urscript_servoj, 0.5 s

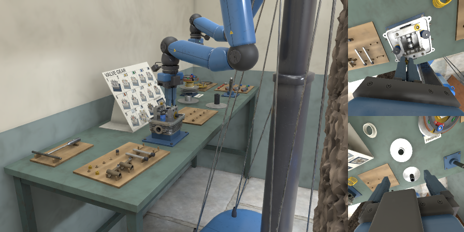R joints 20 28 81 0 -108 -20, 562 -394 265, 0 0 -100, 0 -100 0, 94. L joints -6 -22 121 0 -99 168, 300 192 168, 0 0 -100, -30 -95 0, 9. Torso joints 845. Base. Camera -435 1143 484, 57 -76 -30, -80 -60 0
servoj([0.3534, 0.4812, 1.4054, -0.0003, -1.8869, -0.3534]) # right
rq_move(0) # right
servoj([-0.1057, -0.3773, 2.1052, 0.0004, -1.7259, 2.9406]) # left
rq_move(231) # left
set_torso([0.845])
set_base([0.000, 0.000, 0.0000])

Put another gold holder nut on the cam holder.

servoj([-0.1109, -0.3776, 2.0907, 0.0013, -1.7111, 2.9639]) # left
rq_move(255) # left
set_base([0.000, 0.000, -0.0002])
